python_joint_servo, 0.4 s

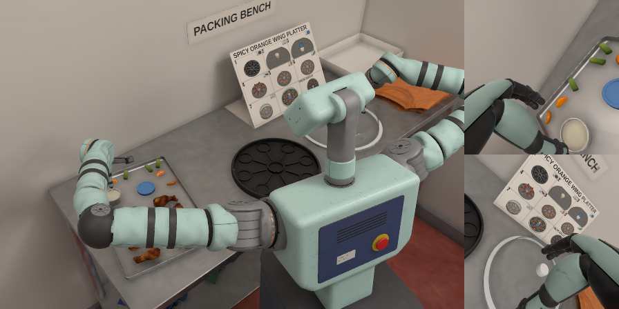R joints 84 115 -54 133 -110 77 -154, 423 -331 223, 0 0 -100, 100 0 0, 81, tips 13 -10 103, 18 89 104, 3 90 105. L joints 66 100 -60 96 104 -53 34, 545 468 113, 0 0 -100, -100 0 0, 62, tips 13 -4 105, 18 -77 106, 4 -80 105. Torso joints 190. Base. Camera -468 505 1024, 68 -31 -66, -42 -91 -1
right.servo_j([1.467, 2.004, -0.944, 2.317, -1.924, 1.337, -2.680])
right.gripper.move(0.081)
right.move_thumb(0.013, -0.010, 0.103)
right.move_index(0.018, 0.089, 0.104)
right.move_middle(0.003, 0.090, 0.105)
left.servo_j([1.146, 1.743, -1.048, 1.684, 1.817, -0.930, 0.587])
left.gripper.move(0.062)
left.move_thumb(0.013, -0.004, 0.105)
left.move_index(0.018, -0.077, 0.106)
left.move_middle(0.004, -0.080, 0.105)
torso.move(0.190)
base.move(0.000, 0.000, 0.000)

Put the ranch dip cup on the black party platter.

left.servo_j([1.069, 1.704, -1.076, 1.682, 1.711, -0.812, 0.597])
left.gripper.move(0.068)
left.move_thumb(0.013, 0.001, 0.105)
left.move_index(0.018, -0.079, 0.106)
